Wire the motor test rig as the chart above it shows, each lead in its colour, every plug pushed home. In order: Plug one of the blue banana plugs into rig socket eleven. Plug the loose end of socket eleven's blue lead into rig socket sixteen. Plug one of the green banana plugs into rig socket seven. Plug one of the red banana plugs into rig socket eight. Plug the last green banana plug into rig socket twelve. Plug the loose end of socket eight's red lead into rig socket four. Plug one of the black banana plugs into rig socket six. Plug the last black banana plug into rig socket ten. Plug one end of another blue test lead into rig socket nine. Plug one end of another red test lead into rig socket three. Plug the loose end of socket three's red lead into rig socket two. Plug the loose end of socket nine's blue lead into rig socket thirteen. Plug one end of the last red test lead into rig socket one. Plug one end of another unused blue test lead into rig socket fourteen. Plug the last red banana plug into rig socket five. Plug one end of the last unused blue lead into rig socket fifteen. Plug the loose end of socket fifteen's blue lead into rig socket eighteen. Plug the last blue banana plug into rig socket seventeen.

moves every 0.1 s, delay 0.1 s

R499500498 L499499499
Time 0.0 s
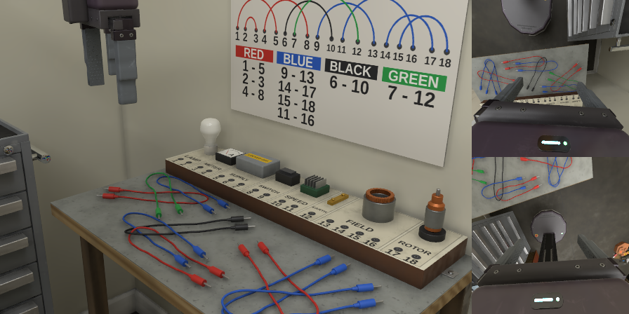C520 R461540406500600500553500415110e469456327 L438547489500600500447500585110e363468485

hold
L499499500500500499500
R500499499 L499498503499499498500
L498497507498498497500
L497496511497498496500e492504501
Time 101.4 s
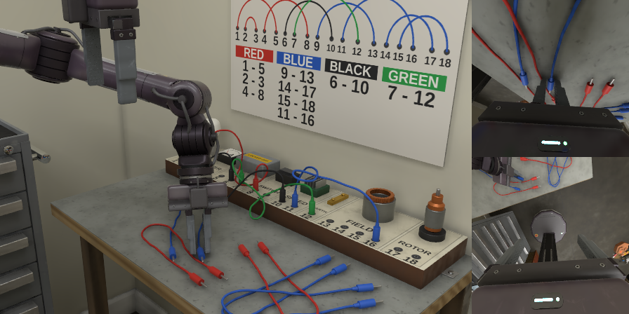C520 R461539406500600500553500415110e469456327 L484629462507593464598500518017e410542498

L500502499500500500484
hold
hold
hold
hold
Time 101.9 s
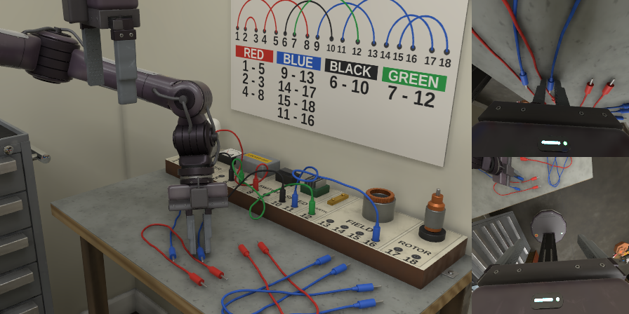C520 R461540406500600500553500415110e469456327 L484629462506593464598500518017e410542498

hold
hold
hold
L499497499
L500491500
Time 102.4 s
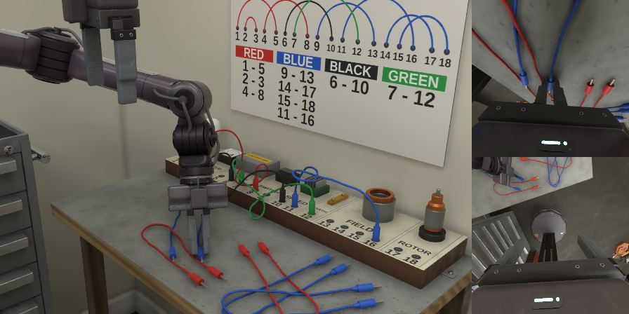C520 R461540406500600500553500415110e469456327 L484629462506593464598500518011e410542498

L502479502502501498500
L504467504505503496500
L509457510510505493500
L514450516515508490500e499466506
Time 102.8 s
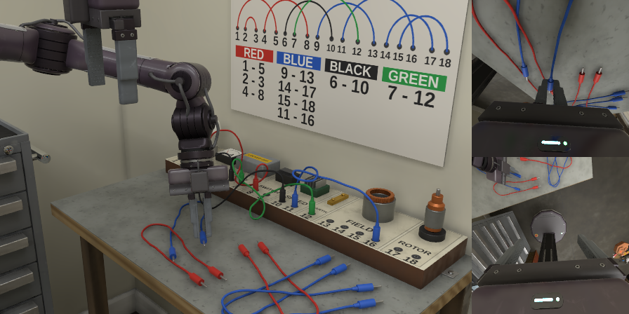C520 R461540406500600500553500415110e469456327 L486619464510594469599495515011e409538500

L517447521520510487500e502458505
L520448525524512486500e501461503
L522456531531515485500e500468500
L523466536537517483500
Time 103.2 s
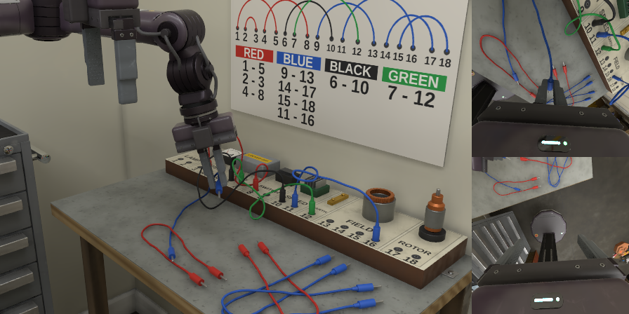C520 R461540406500600500553500415110e469456327 L494597474526596497596474493011e408522502

L523477538541517484500
L521488538543516487500
L521497537543514489500
L520504536542512491500
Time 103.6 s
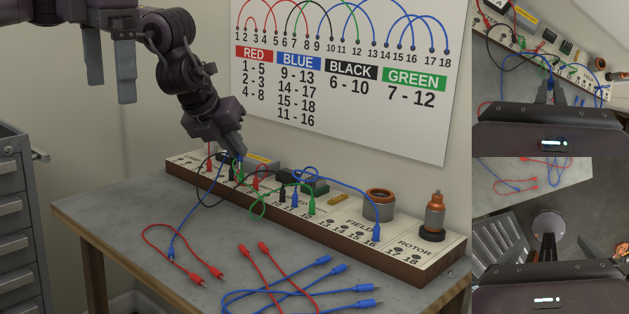C520 R461540406500600500553500415110e469456327 L504588491551575542583472451011e408515501

L517517532538509494500
L514528527532506496500
L510536519521503497500
L506539512511502498500
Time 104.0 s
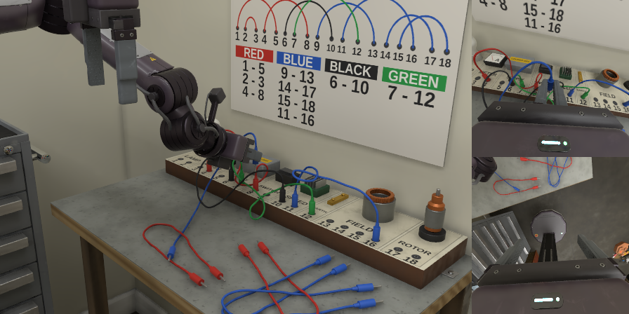C520 R461540406500600500553500415110e469456327 L512597504562542567574496433011e416517498

L505535508505501499500
L506527507
L507515508
L507505508e500509500
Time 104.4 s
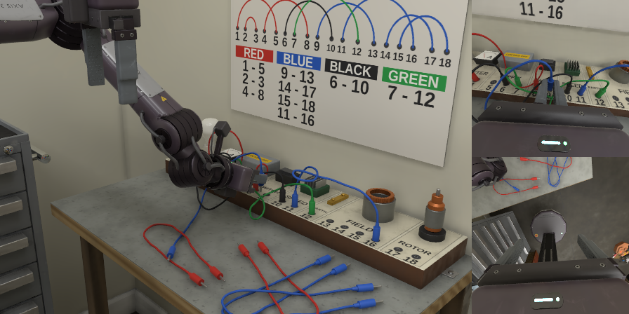C520 R461540406500600500553500415110e469456327 L515610508563536569574500432011e424523492

L506500506e497508502
L503500504e498506502
L501499502
hold
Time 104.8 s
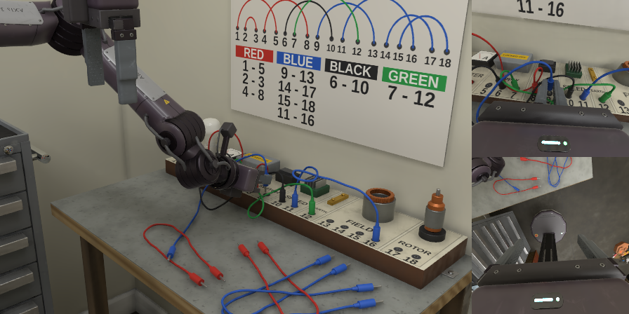C520 R461539406500600500553500415110e469456327 L517611511563536569574500432011e423526492

hold
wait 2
L500501499500500501500
L501504499
L501506500499500501500
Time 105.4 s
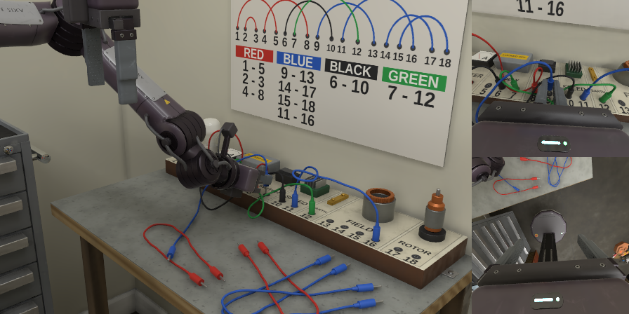C520 R461540406500600500553500415110e469456327 L518611511563537569574500432011e423526492

L502506502
L501507501
L499508499
L499506499500501500500e499507500
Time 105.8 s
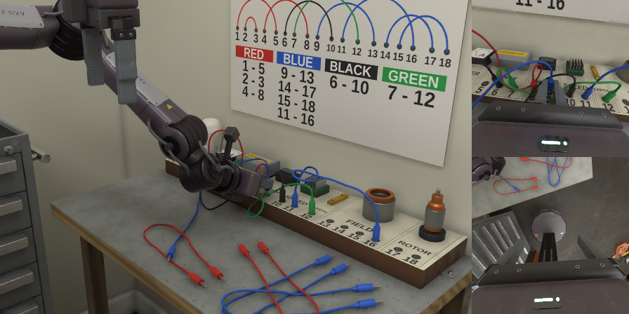C520 R461539406500600500553500415110e469456327 L518614512562537569574500433011e424528491

Le498506501
hold
hold
L499506499
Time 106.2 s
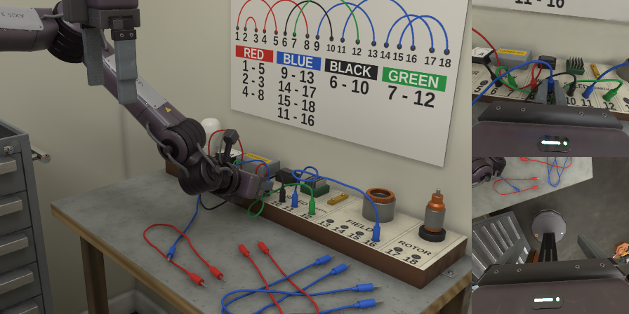C520 R461540406500600500553500415110e469456327 L518615512563537568573501432011e424530491

L499509499
L499512499
L500515499
L500517500
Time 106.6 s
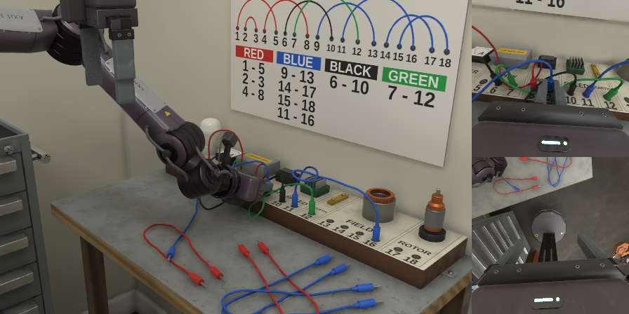C520 R461539405500600500553500415110e469456327 L518616512563535569574500432011e425531490

L500519500
hold
hold
hold
L499507500499501502500
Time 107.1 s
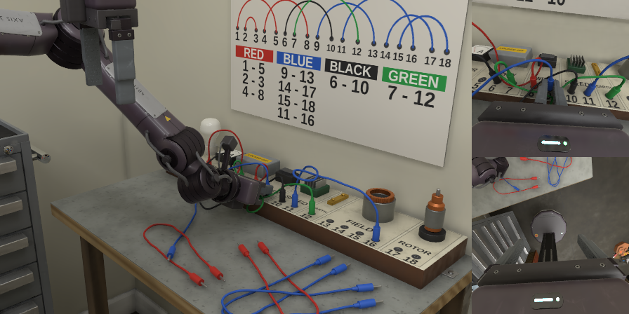C520 R461539405500600500553500415110e469456328 L518617512563534570574500433011e425532489

L499501499500500500510
L499500499
hold
hold
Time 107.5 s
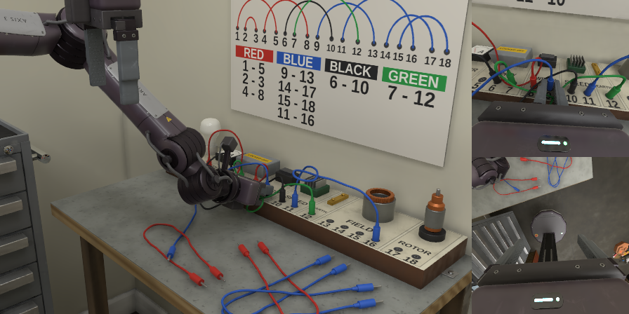C520 R462540406500600500553500415110e469456327 L518617512563534570574500433020e425532490

hold
hold
L499499500
hold
hold
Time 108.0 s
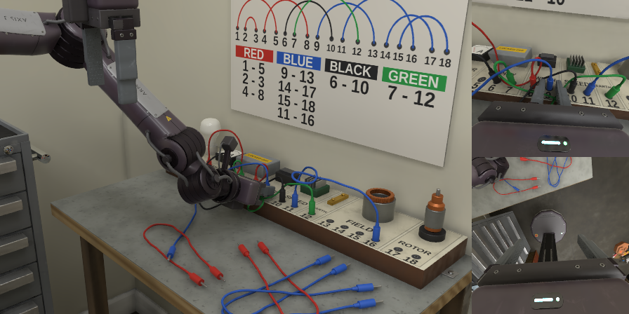C520 R461539406500600500553500415110e469456327 L518617511563534570574500433021e425532490

hold
hold
L497497497
L493495493
L489490487499500500500
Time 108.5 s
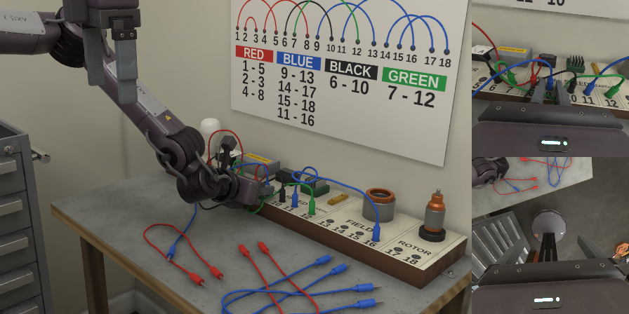C520 R462540406500600500553500415110e469456327 L517616511563534570574500433021e425531490

L485484482496500500500
L483473479490498499500
L483466476484497498503
L485464471477495498500e468505520
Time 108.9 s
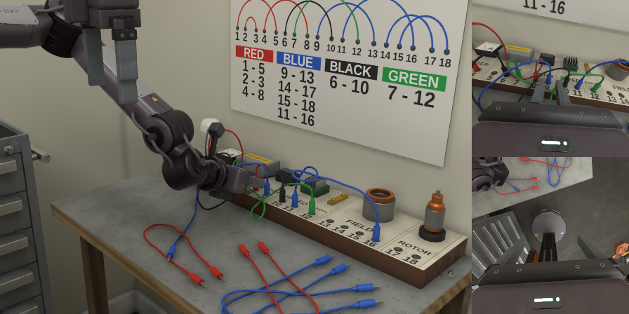C520 R462540406500600500553500415110e469456327 L511608503562541567575492434021e418528496

L485467465471493499500e476514512
L484475460466491500500e486520503
L484484457463487501500e499519498
L484493455461484503500e508508495
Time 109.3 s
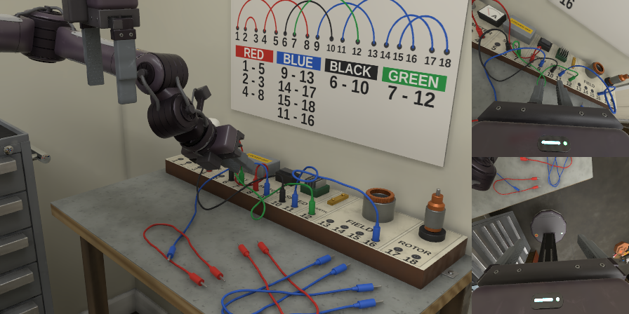C520 R461539406500600500553500415110e469456327 L504595487557566548581465453024e407533502

L485499453461483505500e512490495
L486503452462482507500e511478498
L486507453463481509500e508479499
L486514454464480512500e508496496
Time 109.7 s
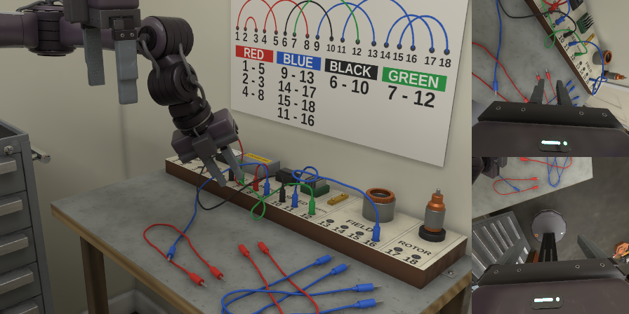C520 R462540406500600500553500415110e469456327 L498595468543589516590457499024e410530501

L487521456466480514500
L488530462471482514500
L490536471476485512500
L493536480483489509500
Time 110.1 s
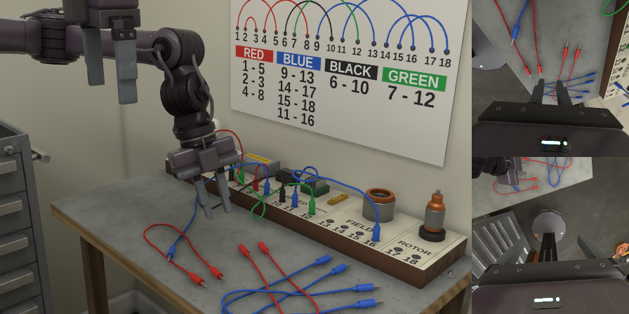C520 R462540406500600500553500415110e469456327 L493606450525595481591484540024e412534499

L495533488489493506500
L497524493494496504500
L498515496497498502500
hold
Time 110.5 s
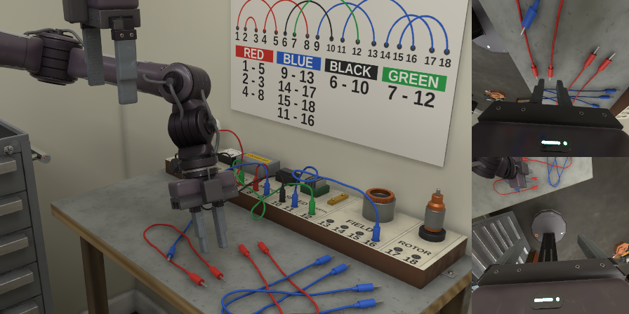C520 R461540406500600500553500415110e469456327 L492619446519593469587499550024e412543497

L499501499
L499499500500500500500
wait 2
L500506499
L500513499501499501500
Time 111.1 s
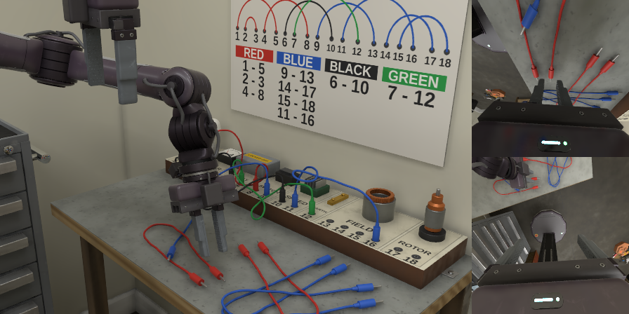C520 R461540406500600500553500415110e469456327 L492620446519593468587500550024e412544496

L500518499501498501500
L500519499
L499516500
L499510500
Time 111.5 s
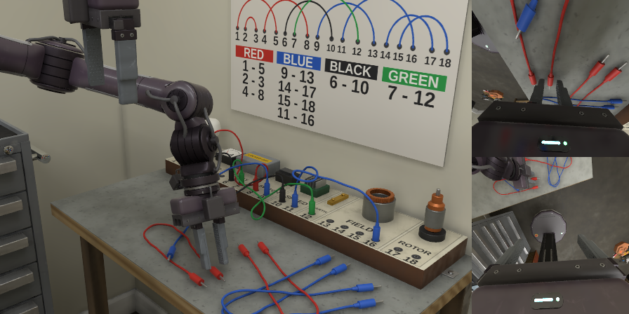C520 R462540406500600500553500415110e469456327 L492627446518594470586500552024e413547495

hold
L499501499
L499500499500500500476
hold
hold
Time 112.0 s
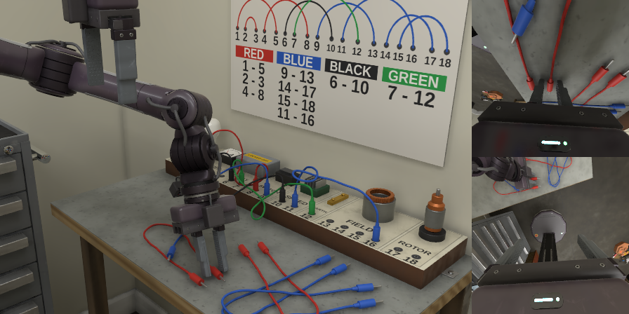C520 R461540406500600500553500415110e469456327 L492630446518593470586500552024e413548494

hold
hold
hold
hold
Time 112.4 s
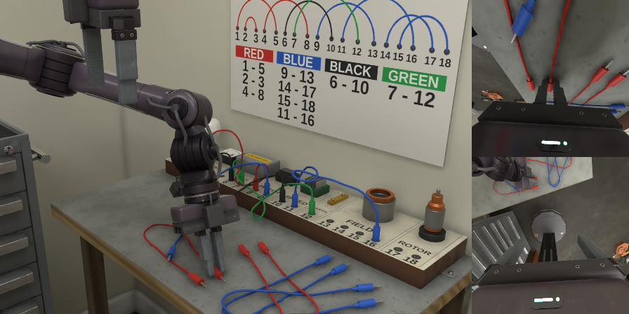C520 R462540406500600500553500415110e469456327 L492630446518593470586500552012e413548494

hold
L498496501
L497491503501500500500
L495482511503502498500e495487508
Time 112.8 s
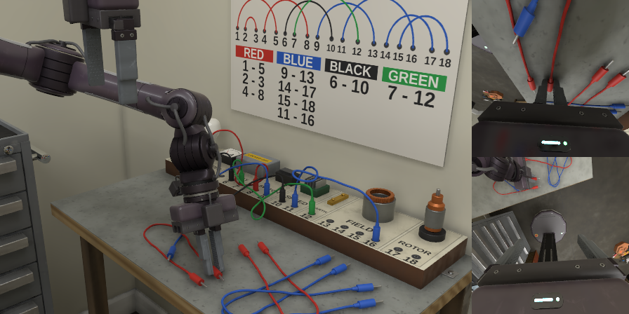C520 R462540406500600500553500415110e469456327 L492629446518594470586500552011e413548494

L492475522507505495500
L488474538514511490500
L484476550521516487500
L481479557525518486500
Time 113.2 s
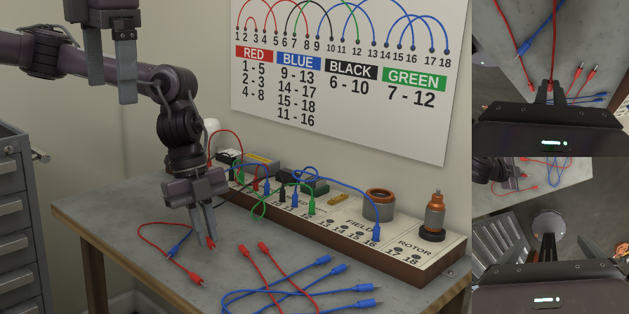C520 R462540406500600500553500415110e469456327 L488619459526595482590483539011e406541500

L479481559527519487500
L476483558529519488500
L473484557530518490500
L471486555532518491500e443487504
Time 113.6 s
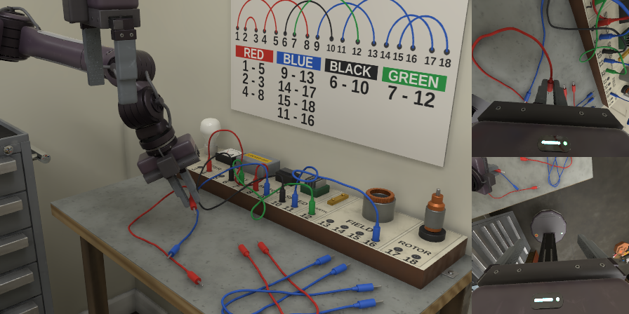C520 R461540406500600500553500415110e469456327 L478611485543590512590457500011e385533508

L469488554533517493500
L472489552532516495500
L477489552531514496500
L487489555531512497500
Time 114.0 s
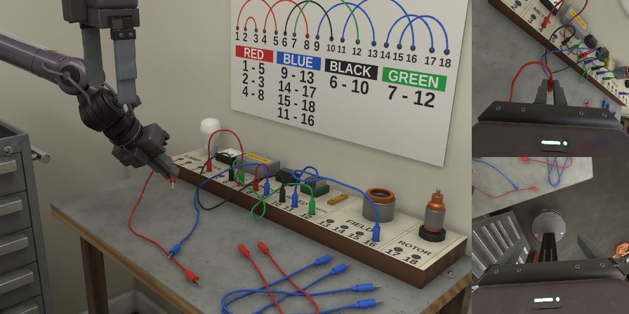C520 R461539406500600500553500415110e469456327 L466606509557572539581459457011e360529507

L497488558531511498500
L510488558529509500500
L520489555525507500500
L526493549521506500500e526507507
